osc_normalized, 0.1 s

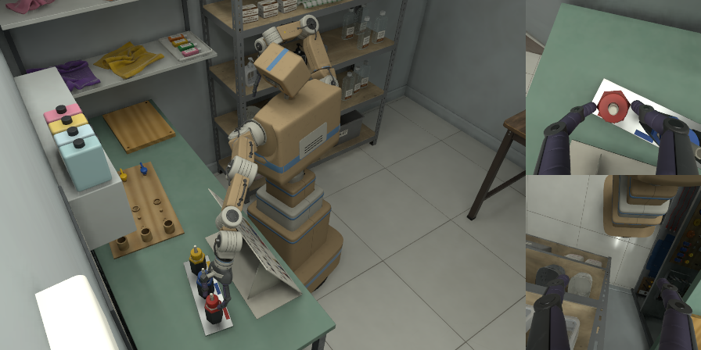R 313 -146 238, 0 0 -100, 0 100 0, 126, tips 0 -74 146, 0 74 147. L -319 786 119, -1 40 -91, 100 4 1, 51, tips 0 34 146, 0 -33 147. Base. Camera -976 1237 1400, 50 -53 -68, -73 -68 -1

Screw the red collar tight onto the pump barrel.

[0.000, 0.000, 0.000, 0.000, 0.000, 0.000, -1.00, 0.000, 0.000, 0.000, 0.000, 0.000, 0.000, 0.003, 0.001, -0.001, 0.000, -0.001, 0.189, 0.21, 0.000, 0.000, 0.000, 0.000, 0.000, 0.000, 0.000, 0.000, 0.000]
